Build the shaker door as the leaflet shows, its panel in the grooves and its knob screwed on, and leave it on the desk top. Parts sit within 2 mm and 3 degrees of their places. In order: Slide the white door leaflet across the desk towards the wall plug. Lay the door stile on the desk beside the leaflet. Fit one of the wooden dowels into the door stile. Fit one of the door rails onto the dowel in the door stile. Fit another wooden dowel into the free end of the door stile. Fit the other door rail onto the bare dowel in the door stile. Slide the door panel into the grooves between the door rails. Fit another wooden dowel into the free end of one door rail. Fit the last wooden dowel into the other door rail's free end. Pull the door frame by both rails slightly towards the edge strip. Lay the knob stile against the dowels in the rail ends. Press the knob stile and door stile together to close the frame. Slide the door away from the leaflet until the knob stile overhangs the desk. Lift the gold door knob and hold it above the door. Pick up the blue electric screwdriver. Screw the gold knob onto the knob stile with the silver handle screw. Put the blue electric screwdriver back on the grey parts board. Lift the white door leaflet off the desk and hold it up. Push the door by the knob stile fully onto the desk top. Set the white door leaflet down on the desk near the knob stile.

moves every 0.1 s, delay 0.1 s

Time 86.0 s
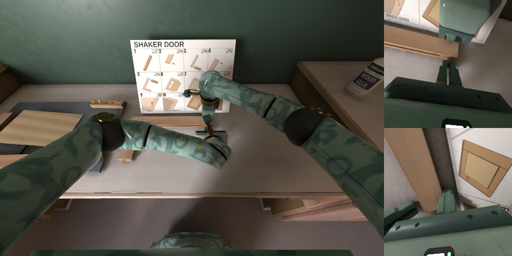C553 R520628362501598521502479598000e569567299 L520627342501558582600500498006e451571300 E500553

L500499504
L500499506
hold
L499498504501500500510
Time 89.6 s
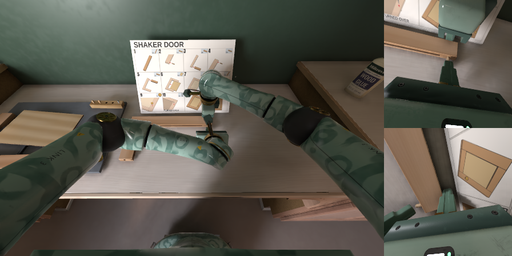C553 R520629363500598521502479598000e568567299 L520626341501557582600500498000e451571300 E500553

R501478502 L495467500499500500540
R500467501 L480466498497500500540e475481510
R500467499 L463474496495500500540
R500480500 L450482496494500500521
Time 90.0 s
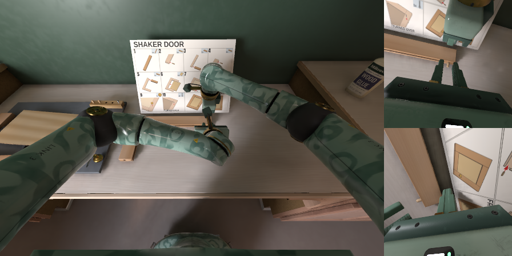C553 R520621363500598521502479598000e570564299 L517616340502559581600500498037e446566302 E500553

R500492500 L444486495493500500500
L441488495492500501500
L441488495491500501500
L440489494491499500500
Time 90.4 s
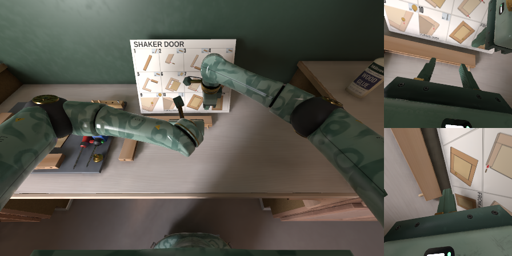C553 R520616363500598521502479598000e571562300 L495609338502566575600500497058e423559303 E500553

L440490494491499500500
L440493494492499500500
L440495494492500501500
L439497494491500501500e450482462
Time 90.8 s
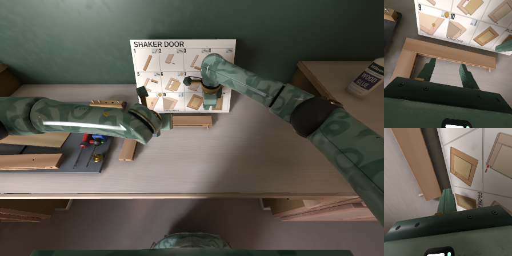C553 R520616363500598521502479598000e571562300 L471605337502575566600500498058e399552294 E500553

L440498495491500500500e455482459
L440499494491500500500
L440500494491500500500
L440501494492499500500
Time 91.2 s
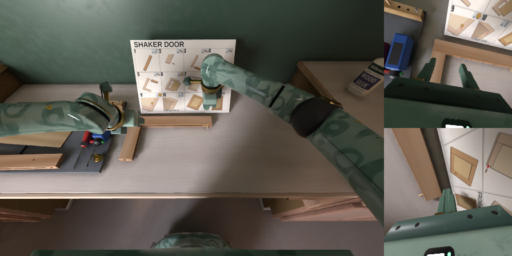C553 R520616363500598521502479598000e571562300 L446604335502582557600500497058e379545278 E500553

L440502494492499500500
L440504494492500501500
L441506494491500501500
L441509493491500500500
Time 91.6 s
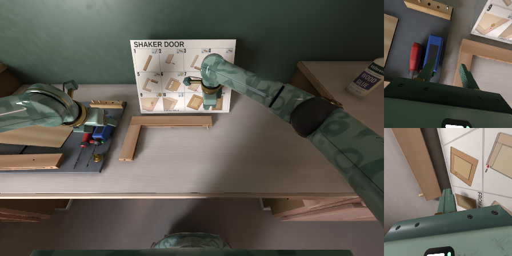C553 R520616363500598521502479598000e571562300 L421605334501588547600500498058e368542260 E500553

L441511494492500500500
L441511494492501501500
L442511494492501501500
R500500500 L442511493492500500500
